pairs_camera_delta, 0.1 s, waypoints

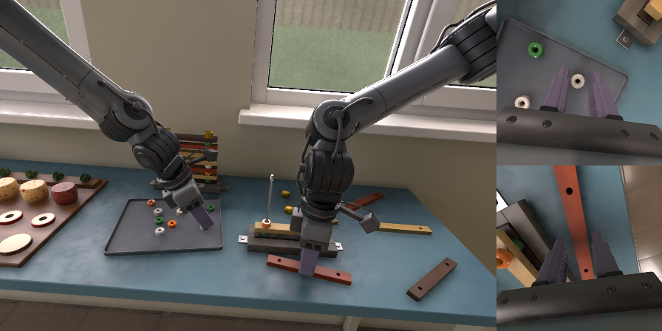R 121 194 526, -6 89 45, -25 42 -87, 36. L -104 124 615, 35 75 56, 39 43 -81, 30. Base. Camera 429, 6 -89 -45

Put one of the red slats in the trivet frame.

R: position x=+0 y=+4 z=+1 | L: position x=+0 y=+0 z=+0 rotation rx=+0.0 ry=+0.0 rz=-0.1 | base forward=+0 left=+0 turn_left=+0.0
